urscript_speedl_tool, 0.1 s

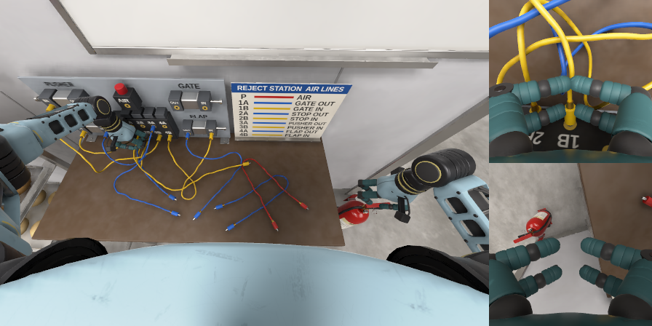R 391 545 164, 0 100 0, -95 0 31, 20, tips 19 -18 109, 19 18 109, -19 18 109, -19 -18 109. L -431 625 411, 11 99 3, -99 11 6, 0, tips 19 6 107, 19 -6 106, -19 -12 107, -19 11 107. Base. Head 1 62. Camera 676, 0 88 47, 100 0 0

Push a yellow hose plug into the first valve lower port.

speedl(in_tool([0.000, 0.000, 0.000, 0.00, 0.00, 0.00]), a=5) # right
rq_move(208) # right
set_thumb([0.000, 0.000, 0.000]) # right
set_index([0.000, 0.000, 0.000]) # right
set_middle([0.000, 0.000, 0.000]) # right
set_ring([0.000, 0.000, 0.000]) # right
speedl(in_tool([-0.020, 0.001, 0.007, 0.00, 0.00, 0.00]), a=5) # left
rq_move(255) # left
set_thumb([0.000, 0.000, 0.000]) # left
set_index([0.000, 0.000, 0.000]) # left
set_middle([0.000, 0.000, 0.000]) # left
set_ring([0.000, 0.000, 0.000]) # left
set_base([0.000, 0.000, 0.00])
set_head([0.00, 0.00])
